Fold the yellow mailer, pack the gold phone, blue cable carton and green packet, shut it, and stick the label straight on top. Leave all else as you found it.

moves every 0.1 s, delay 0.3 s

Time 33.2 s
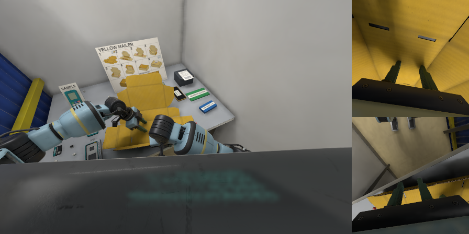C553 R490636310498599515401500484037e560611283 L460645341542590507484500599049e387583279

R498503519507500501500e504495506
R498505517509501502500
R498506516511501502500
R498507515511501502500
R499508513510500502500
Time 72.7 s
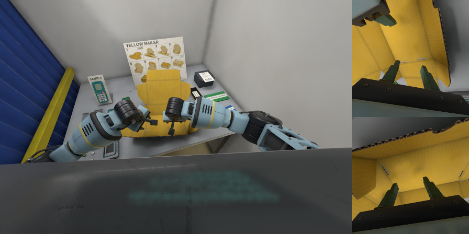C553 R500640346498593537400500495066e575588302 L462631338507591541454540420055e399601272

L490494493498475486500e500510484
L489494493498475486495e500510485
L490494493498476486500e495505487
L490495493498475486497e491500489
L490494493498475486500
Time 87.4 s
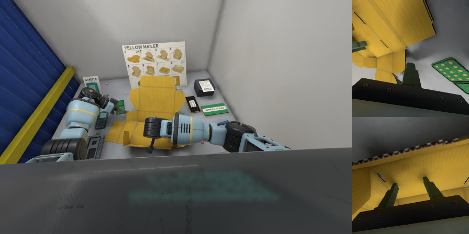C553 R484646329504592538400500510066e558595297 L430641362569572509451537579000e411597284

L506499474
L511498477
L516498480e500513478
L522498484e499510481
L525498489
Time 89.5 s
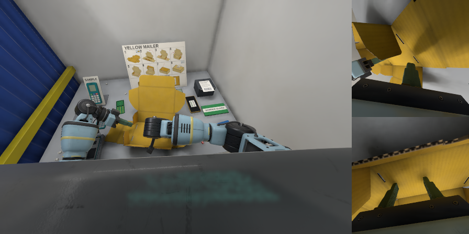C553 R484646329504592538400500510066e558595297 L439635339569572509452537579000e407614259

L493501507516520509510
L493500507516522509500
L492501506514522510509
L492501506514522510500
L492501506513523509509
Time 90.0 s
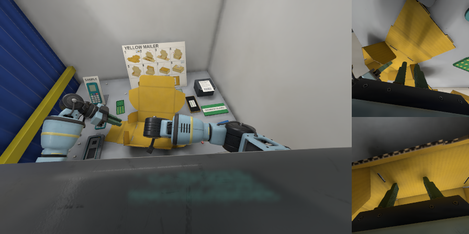C553 R484646329504592538400500510066e558595297 L429631339562578508471513595021e396608260

L492501506512523509500
L491502505512523509509
L492502505512524509500e496494506
L492502505511524509510e497494506
L492503504509525509500
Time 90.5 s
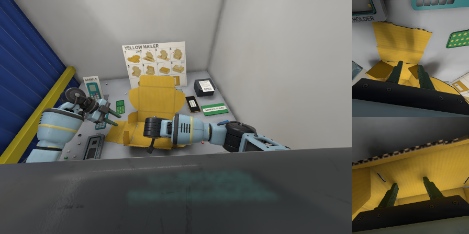C553 R484646329504592538400500510066e558595297 L425631342550586505515486598039e392602265

L491502503509525509511
L492504502508525509500
L492505501508525509512
L492505500507526509500
L493505499506526508504
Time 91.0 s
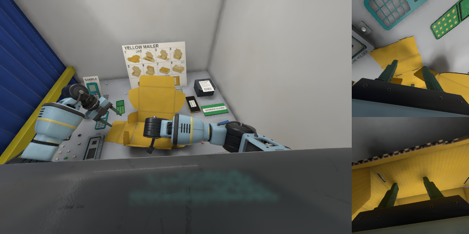C553 R484646329504592538400500510066e558595297 L420632344537593503560474576069e390598267

L494506497505526508500
L494508494504526509500
L496509490503526509500
L496510487503525508500e494500492
L498509486502521507500
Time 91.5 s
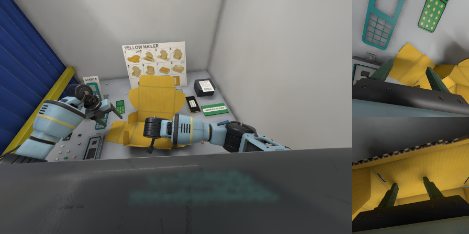C553 R484646329504592538400500510066e558595297 L417635343522598501592479534085e387594268

L500508487500516505500
L500505493500509503500
L500502498
hold
hold
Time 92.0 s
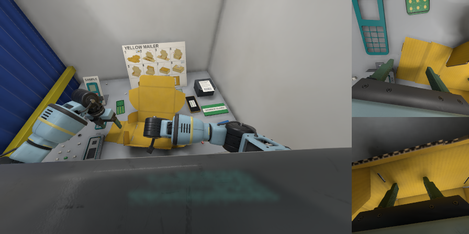C553 R484646329504592538400500510066e558595297 L415639336508600500599492492085e383593265

L502511502499499499500
L504519503
L503516503
L501509502
L501506501
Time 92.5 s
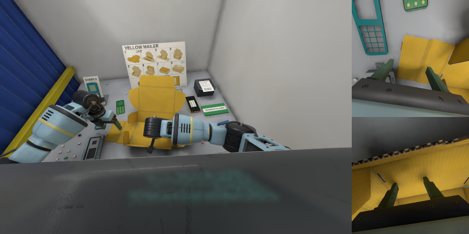C553 R484646329504592538400500510066e558595297 L416641336507600499599493490085e383593265

L500505500
L500503500
hold
hold
L505502500
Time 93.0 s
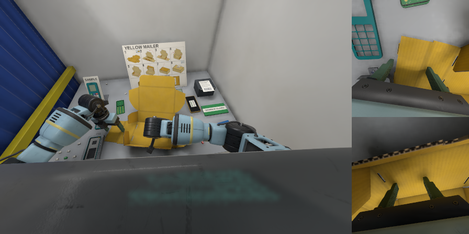C553 R484646329504592538400500510066e558595297 L417646336507600499599493490085e385595265

L509502500
L509502500
hold
hold
L505501500
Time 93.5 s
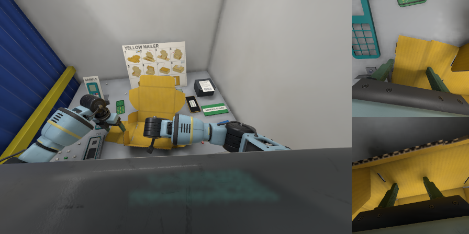C553 R484646329504592538400500510066e558595297 L419646336506600499599494491086e386595265

L506501500
L506501500
L506501500
hold
hold
L505497500
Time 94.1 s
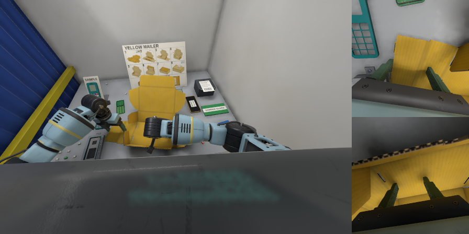C553 R484646329504592538400500510066e558595297 L419646336506600499599494491087e386596265

L505493500
R500510500499500500500 L507487500
L510482500
L515479499
L519478499
L524482499
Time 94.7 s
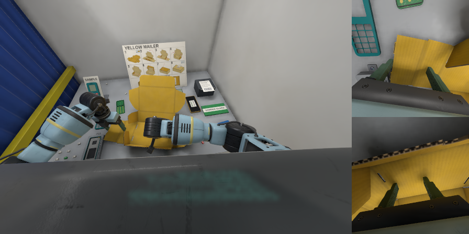C553 R484646329504592538400500510066e558595297 L420642336506600499599494491088e386595266

L524488499e502495509
L506500500
L486514502
L478522503
L480524503
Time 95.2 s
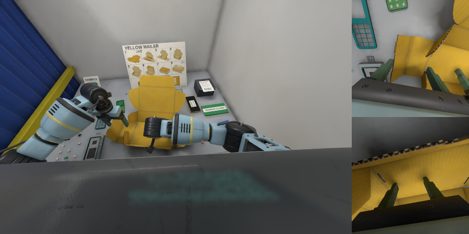C553 R484646329504592538400500510066e558595297 L427631335505600499599495491087e386592270

L488524502
L496522501
L502512500
L505501500
L507492500
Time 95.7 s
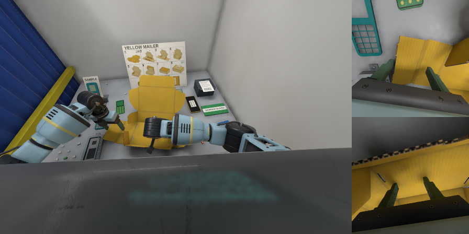C553 R484646329504592538400500510066e558595297 L419643336507600499599493490085e383592266

L507488500
L510486500
L514485500500500500489
L517485500
L518487500
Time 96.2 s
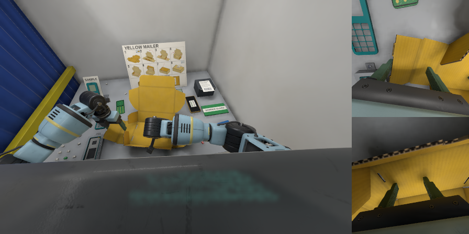C553 R484646329504592538400500510066e558595297 L422640335507600499599493490086e384592267

L518488499499500499500
L519486499
L520483499e503493511
L521481500500500499485e499485514
L522481500e499481515
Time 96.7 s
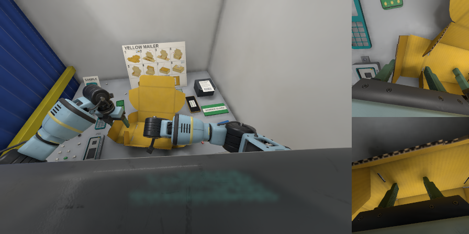C553 R484646329504592538400500510066e558595297 L430632335507600499599493491075e386592270

L524484499500500499483e503485515
L525489499e507490514
L526496498500500500489e509494513
L526500498e511498512
L523504499
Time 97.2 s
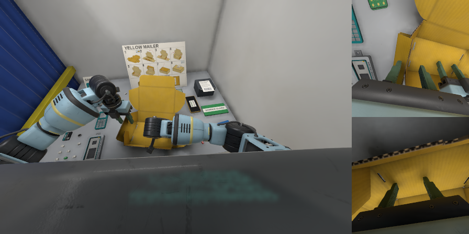C553 R484646329504592538400500510066e558595297 L443622333507600499599493491045e387585278

L514505500
hold
L499503501
hold
L497501501
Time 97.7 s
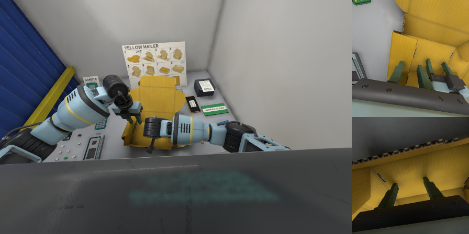C553 R484646329504592538400500510066e558595297 L454622332507600499599493490036e393584283

L486491502
L473479504e480478496
L462476505e473473492
R500507500 L458480505
R500495500 L472490503
R500483500 L490496502
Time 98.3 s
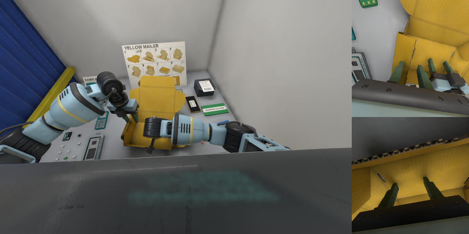C553 R484646329504592538400500510066e558595297 L448617333507600499599493490036e389580282

R500483500
R501494499 L501500500
L500502500499500500500
hold
hold
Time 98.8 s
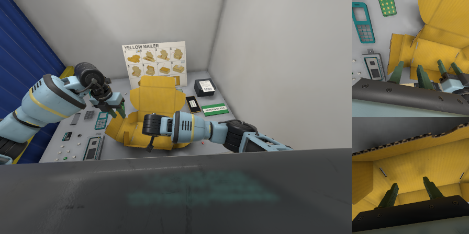C553 R484640328504593538400500510066e558594298 L437611334507600499599493490036e382574278

hold
hold
L501502499
R500502499
L501502499
hold
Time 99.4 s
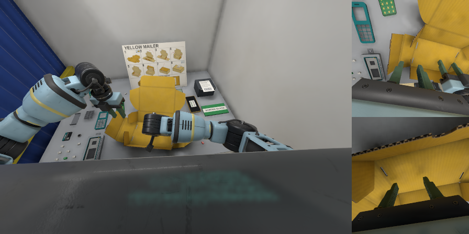C553 R484640328504593538400500510066e558594298 L437611334507600499599493490036e382574278

R500501500
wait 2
R500501501 B499501499
R500501503 B497501499
R499500504e499495503 B496501499
R499500504500499500500 B495502498
R500500506 B493502497
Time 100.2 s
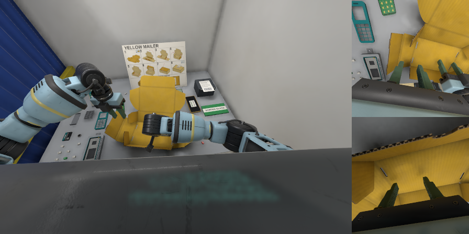C553 R484641328504593537400500510066e558594298 L437612333507600499599493490036e382574278

R500502507 B492502496
R500500508500499500500 B491503496
R500500509 B490504496
R499500510 B489504495
R498500511500499500500 B489504495
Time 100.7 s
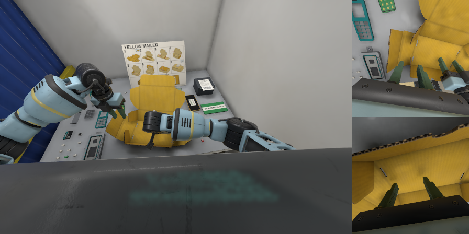C553 R484641332503593537400500509066e558592299 L437612334507600499599493490036e382574278

R499500512 B488504495
R500500513500499500500 B487505494
R499500514500498500500 B486505494
R498500514 B485505494
R499501514500499500500 B484505493
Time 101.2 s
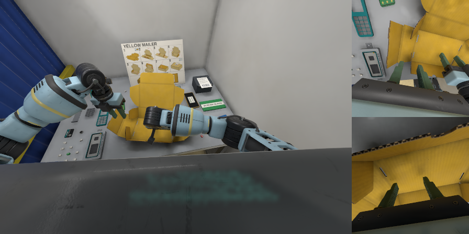C553 R483641337503593537400500507066e557591300 L437612334507600499599493490036e382574278

R499501514500499500500 B484505493
R499500515500498500500 B485505493
R498499515 B485506493
R499500515500499500500 B484506493
R498500515500498500500 B484505494
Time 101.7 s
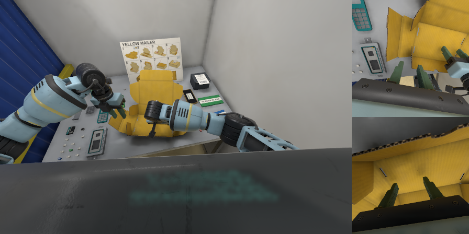C553 R483641345502593537400501505066e555589301 L437612334507600499599493490036e382574279

R499500514 B485505494
R499500515 B485505493
R498500515500499500500e495493503 B485505493
R497500513500498500500e495493503 B486505494
R499500512e495495501 B487505495
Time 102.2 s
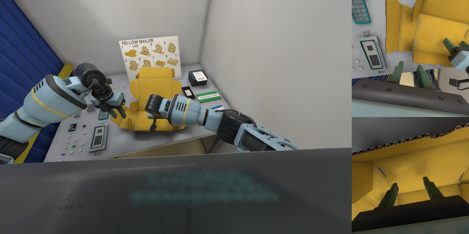C553 R482641354501593537400501501066e552586302 L437612334507600499599493490036e382574279

R498499512500499501500e494495501 B488504495
R498500511 B489504495
R499501511501499500500 B489504495
R499501510 B490503495
R498500508500499500500 B491503496
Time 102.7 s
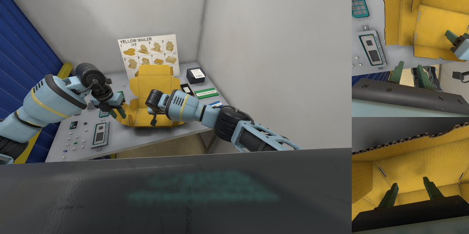C553 R481641361500593537400500499066e549583303 L437612334507600499599493490036e382574279

R499499507 B493503497
R500500506500499500500 B494502498
R499501505 B495501498
R500500503 B496501498
R500499502
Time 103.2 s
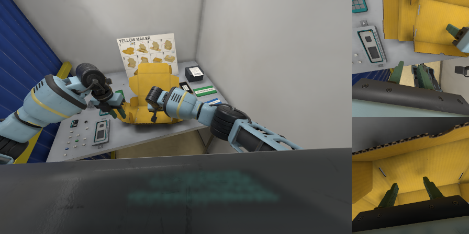C553 R481641366499593537400500498066e545581304 L437612334507600499599493490036e382575279

hold
hold
hold
hold
R509487497500500498494 L500499507501508498511
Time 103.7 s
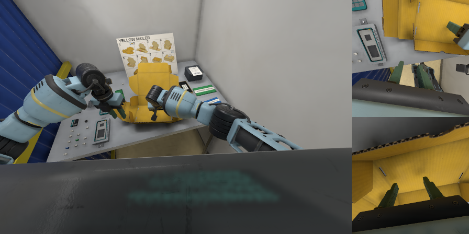C553 R480641367499593537400500497066e544580304 L437612334507600499599493490036e382574279

R520473494500501497485 L499499515501518496527
R531465496500501496500 L499499522502524496500
R538465499499501495490 L500501526503527495528
R544466503499501496500 L500501528503528494500
R547471506500501497489e540487507 L499502529504528495520
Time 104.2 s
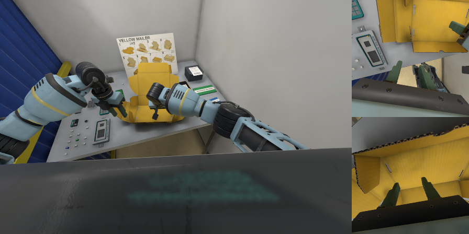C553 R485635366501593538400502497051e550579305 L437612337510599498597490477051e383574280

R550476510500501497500e541487505 L499503530505528495500
R551483512500500498487e540491501 L499505530505528495517
R552492513501500500500e542497496 L499508530505528495500
R550501513501500502500e542501492 L499508531506528495500
R542519506502500504500e538510487 L499512529507528495500
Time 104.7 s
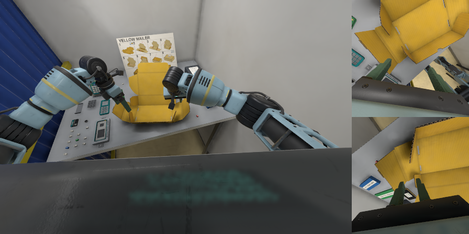C553 R508618368508592538400509499030e570573309 L437612352519598497571484431097e390572287

R530532499503499505500 L498514526507527495500
R512532493502499505500 L498513520506522496500
R499527490501499505497 L499511514505516498500
R496515493 L499507507503509499500
R498505497 L499501503
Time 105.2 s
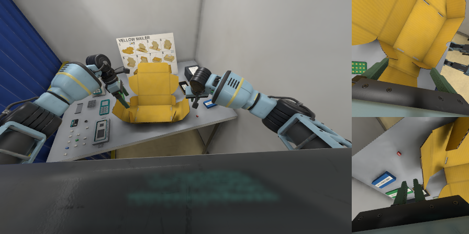C553 R532623372503591541400504498017e592577303 L436618368527596494525487404110e402569296

hold
hold
hold
hold
hold
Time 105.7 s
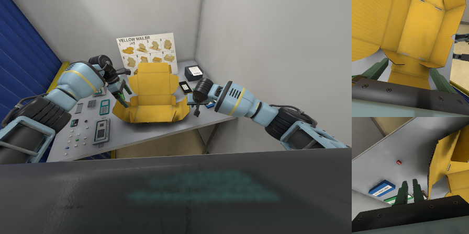C553 R531630369499591542400500497014e594581300 L436621372529596494509492401110e407568299

hold
hold
R500499501 L500499501
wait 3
L503509503499499501500
L506518505499499502500
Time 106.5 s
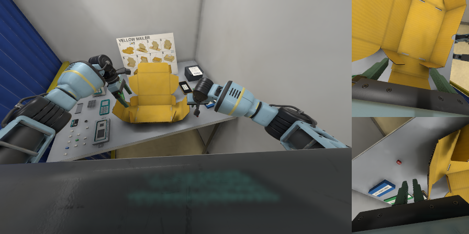C553 R531630369499591542400500497014e594581300 L436621372529596495509492401110e408568299

L505516504499499502500
L501509501
L499505500
L499506499
hold
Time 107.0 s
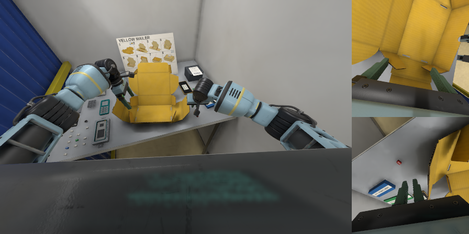C553 R531630369499591542400500497014e594581300 L438626374527596494511490401110e413568300

hold
hold
hold
R489503500501500500500 L502504495499502501500
R479507500501501500506 L503504491499503502500
